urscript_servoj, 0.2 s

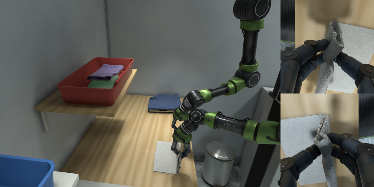R joints -28 -19 101 -25 -51 -138, 363 -111 117, -3 0 -100, -100 8 3, 0, tips 0 -9 145, 12 8 147, -12 8 148. L joints -33 -16 99 -27 -55 -133, 366 80 116, -4 0 -100, 100 7 -4, 0, tips 0 8 145, 12 -5 147, -12 -5 147. Torso joints 810. Base. Camera 465 837 806, 13 -89 -43, -99 -14 0
servoj([-0.4826, -0.3321, 1.7698, -0.4311, -0.8982, -2.4035]) # right
rq_move(255) # right
set_thumb([0.000, -0.009, 0.145]) # right
set_index([0.012, 0.008, 0.147]) # right
set_middle([-0.012, 0.008, 0.148]) # right
servoj([-0.5802, -0.2820, 1.7297, -0.4784, -0.9536, -2.3135]) # left
rq_move(255) # left
set_thumb([0.000, 0.008, 0.145]) # left
set_index([0.012, -0.005, 0.147]) # left
set_middle([-0.012, -0.005, 0.147]) # left
set_torso([0.810])
set_base([0.000, 0.000, 0.0000])

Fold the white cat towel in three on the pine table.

servoj([-0.4184, -0.2452, 1.7218, -0.3135, -0.9929, -2.5457]) # right
set_thumb([0.000, 0.025, 0.123]) # right
set_index([0.012, -0.020, 0.132]) # right
set_middle([-0.012, -0.020, 0.131]) # right
servoj([-0.5098, -0.1974, 1.6810, -0.3588, -1.0342, -2.4551]) # left
set_thumb([0.000, -0.024, 0.124]) # left
set_index([0.012, 0.020, 0.132]) # left
set_middle([-0.012, 0.023, 0.131]) # left
set_base([0.000, 0.000, -0.0001])
